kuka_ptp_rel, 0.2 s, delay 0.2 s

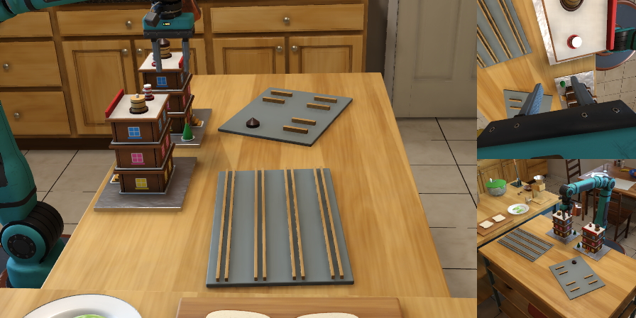R joints -11 -13 95 0 98 -93, 500 83 1122, 0 -1 -100, -97 -23 1, 54. Base. Camera 1120 -1228 1597, -30 84 -45, 95 31 -5

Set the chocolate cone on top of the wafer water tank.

PTP_REL {A1 -3.84, A2 2.92, A3 -0.26, A4 0.00, A5 -2.68, A6 3.83}
